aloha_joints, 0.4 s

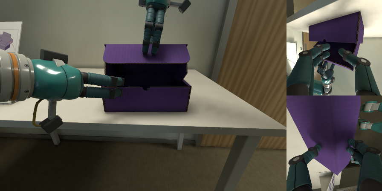R joints 106 35 -57 69 -87 101 59, 558 -18 177, -12 16 -98, -99 1 12, 66, tips 0 -42 145, 12 42 146, -12 40 146. L joints 24 34 -21 140 -164 53 108, 463 75 107, 78 -54 -32, 57 82 0, 21, tips 0 19 145, 12 -19 147, -12 -18 146. Torso joints 414. Base. Head 0 24. Camera 193 0 199, 91 0 -41, 0 -100 0
[0.416, 0.592, -0.367, 2.447, -2.870, 0.927, 1.891, 0.17, 0.000, 0.019, 0.145, 0.012, -0.019, 0.147, -0.012, -0.018, 0.146, 1.856, 0.609, -0.990, 1.199, -1.510, 1.755, 1.026, 0.52, 0.000, -0.042, 0.145, 0.012, 0.042, 0.146, -0.012, 0.040, 0.146, 0.414, 0.000, 0.000, 0.000, 0.000, 0.420]

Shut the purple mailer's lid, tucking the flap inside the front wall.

[0.411, 0.567, -0.361, 2.443, -2.866, 0.933, 1.865, 0.16, 0.000, 0.019, 0.145, 0.012, -0.019, 0.146, -0.012, -0.018, 0.146, 1.795, 0.698, -1.014, 1.489, -1.653, 1.624, 1.133, 0.34, 0.000, -0.035, 0.145, 0.012, 0.034, 0.146, -0.012, 0.034, 0.146, 0.415, 0.000, 0.000, 0.000, -0.001, 0.420]
